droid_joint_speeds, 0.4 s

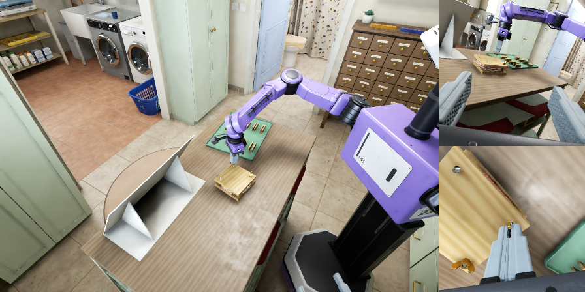R joints 108 49 64 88 -50 -93 -125, 560 -282 92, 0 0 -100, 13 -99 0, 2. L joints 118 72 29 91 50 -95 90, 467 284 162, 8 -100 6, -99 -7 13, 94. Torso joints 777. Base. Camera 771 449 868, -14 -73 -67, -98 20 -1

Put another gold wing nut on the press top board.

[-0.05, 0.01, -0.01, -0.01, -0.05, 0.08, -0.05, 1.00, 0.00, 0.00, 0.00, 0.00, 0.00, 0.00, 0.00, 0.00, 0.000, 0.000, 0.000, 0.000]
